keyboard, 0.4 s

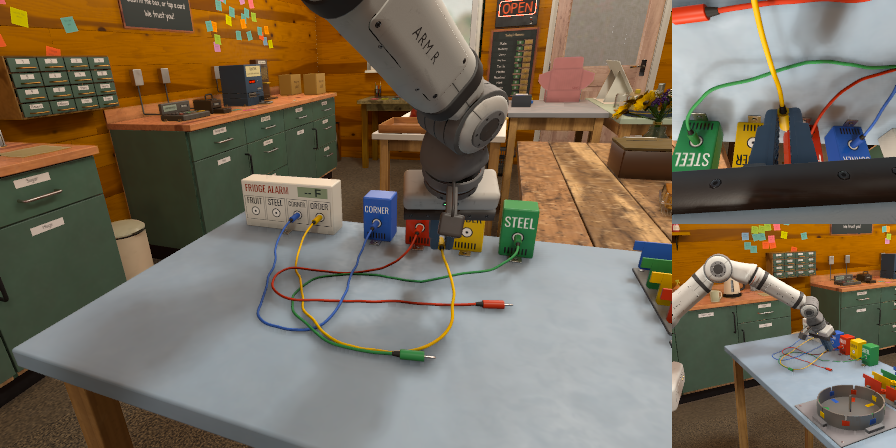R 142 244 535, 8 86 50, -99 0 15, 9. Camera 312, -2 37 93, 100 4 0

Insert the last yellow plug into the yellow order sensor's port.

> d38 f17 w40 e11 x9
